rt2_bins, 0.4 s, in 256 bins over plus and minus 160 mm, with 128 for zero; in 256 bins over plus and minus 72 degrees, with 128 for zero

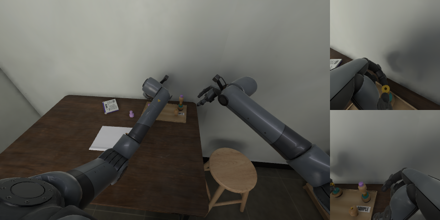R 699 52 142, -9 62 -78, 100 3 -8, 31, tips 17 13 124, 26 79 125, 6 44 75, -13 40 67. L 731 308 65, 43 -26 -87, -39 -92 8, 5, tips 17 -30 107, 25 -58 109, 6 -44 68, -13 -42 61. Base. Head 21 41. Camera 129 30 552, 70 26 -66, 35 -94 0

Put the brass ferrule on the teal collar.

0 128 128 128 128 128 128 170 128 128 128 128 128 128 128 128 128 128 128 128 128 128 123 128 128 128 251 128 128 128 128 128 128 128 128 128 128 128 128 128 128 128 128 128
